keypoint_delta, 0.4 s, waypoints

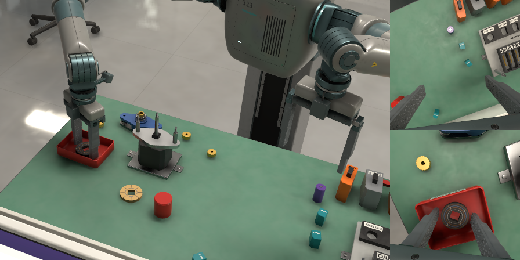R -224 1034 1210, -1 100 0, 66 1 -75, 68. L 319 786 946, 0 100 0, 83 0 -56, 128. Camera 1051, 5 62 79, 100 -8 0

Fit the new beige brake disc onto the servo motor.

R501471499 L500500500500500500500500500
